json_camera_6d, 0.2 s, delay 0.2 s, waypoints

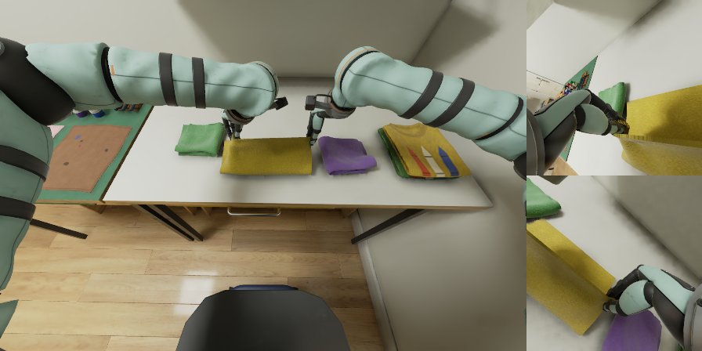R 130 -99 482, -13 74 66, -2 -66 75, 0, tips 11 30 105, 18 39 105, 3 39 106. L -79 -104 486, -5 61 79, 66 61 -43, 0, tips 10 -33 106, 18 -43 106, 8 -45 107. Base. Head 0 41. Camera 1225, 0 -54 -84
{"right": {"position": [0.130, -0.099, 0.482], "rotation": [-0.991, -0.088, -0.103, -0.019, -0.665, 0.747], "gripper": 0.000, "thumb": [0.011, 0.030, 0.105], "index": [0.018, 0.039, 0.105], "middle": [0.003, 0.039, 0.106]}, "left": {"position": [-0.079, -0.104, 0.486], "rotation": [0.746, -0.502, 0.437, 0.664, 0.609, -0.435], "gripper": 0.000, "thumb": [0.010, -0.033, 0.106], "index": [0.018, -0.043, 0.106], "middle": [0.008, -0.045, 0.107]}, "base": [0.000, 0.000, 0.000], "head": [0.001, 0.722]}

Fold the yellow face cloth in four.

{"right": {"position": [0.131, -0.110, 0.498], "rotation": [-0.989, -0.098, -0.112, -0.023, -0.644, 0.765], "gripper": 0.000, "thumb": [0.016, 0.060, 0.091], "index": [0.015, 0.022, 0.095], "middle": [0.004, 0.030, 0.100]}, "left": {"position": [-0.079, -0.117, 0.503], "rotation": [0.672, -0.561, 0.483, 0.739, 0.550, -0.390], "gripper": 0.000, "thumb": [0.016, -0.066, 0.090], "index": [0.016, -0.023, 0.096], "middle": [0.005, -0.033, 0.100]}, "base": [-0.001, 0.000, 0.000], "head": [0.000, 0.722]}
